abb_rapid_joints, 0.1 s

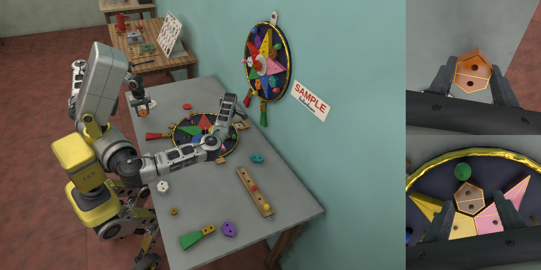R joints 89 22 -81 55 -96 96 86, 587 -184 62, 0 -1 -100, -81 -58 0, 57. L joints 119 65 -119 125 99 -82 -54, 351 259 55, -1 0 -100, -94 34 0, 47. Torso joints 290. Base. Camera -96 -746 900, 48 53 -70, 74 -67 0
T_ROB_R: MoveAbsJ [88.7,22.5,-80.8,54.9,-96.4,96.3,86.3], vmax, fine, tool0;
T_ROB_R: g_MoveTo 57.0;
T_ROB_L: MoveAbsJ [119.1,65.3,-119.1,125.2,98.7,-81.6,-53.9], vmax, fine, tool0;
T_ROB_L: g_MoveTo 47.0;
Set_torso [290.1];
Set_base [0.0,0.0,0.0];

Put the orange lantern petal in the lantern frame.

T_ROB_R: MoveAbsJ [89.1,30.6,-80.1,62.6,-94.9,98.1,73.5], vmax, fine, tool0;
T_ROB_L: MoveAbsJ [117.9,58.5,-116.0,123.6,101.3,-80.9,-59.1], vmax, fine, tool0;
T_ROB_L: g_MoveTo 37.2;
